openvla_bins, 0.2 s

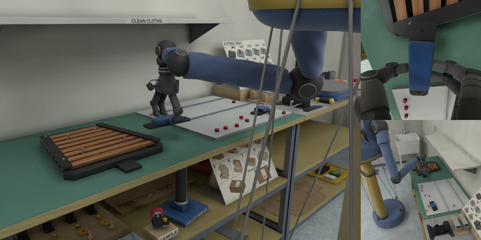R -49 3 1274, 0 96 29, -56 -24 79, 47, tips 0 -36 161, 15 33 160, -15 33 160. Base. Camera 1199, 0 -96 -28

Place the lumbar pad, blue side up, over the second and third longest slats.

98 135 106 127 122 125 54 128 128 128 128 128 128 128 128 128 128 128 128
